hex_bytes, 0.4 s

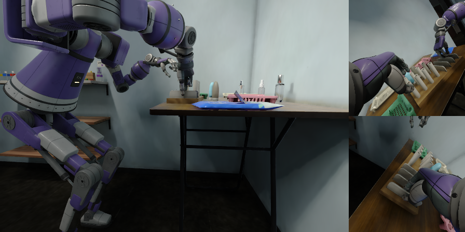R 38 9 689, 0 100 0, 20 0 98, 0, tips 15 39 124, 24 54 126, 7 54 125, -10 40 63. L -16 -110 1015, 45 82 -35, -64 57 51, 40, tips 15 -20 124, 24 -75 125, 6 -74 125, -10 -40 66. Base. Camera 806, 0 16 99, 100 0 0

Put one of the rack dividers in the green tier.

7FC80479B800800800FFF8008008007FD7F27FB7F97F48018008077D7800800800800800800965800800800800800800800800800800800800800800800
